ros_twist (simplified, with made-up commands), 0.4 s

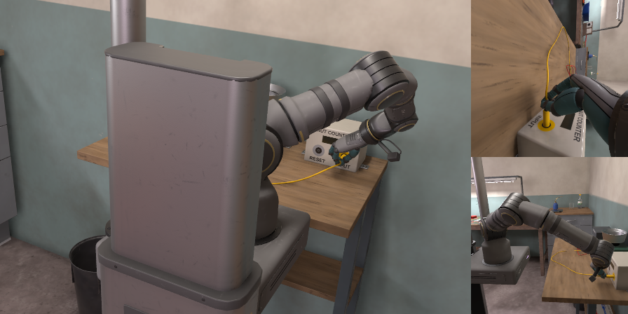R 553 -64 843, 52 20 -83, -42 90 -5, 0, tips 15 38 103, 17 45 105, 1 44 106. Base. Camera -707 -319 1381, 84 37 -40, 43 -90 7

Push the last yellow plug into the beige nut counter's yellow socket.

twist: {linear: {x: 0.000, y: 0.000, z: 0.000}, angular: {x: 0.00, y: 0.00, z: 0.00}}
gripper: {position: 0.024}
thumb: {thumb_x: -0.008, thumb_y: -0.090, thumb_z: 0.027}
index: {index_x: 0.006, index_y: 0.060, index_z: 0.017}
middle: {middle_x: -0.001, middle_y: 0.054, middle_z: 0.013}
cmd_vel: {linear: {x: 0.000, y: 0.000}, angular: {z: 0.000}}
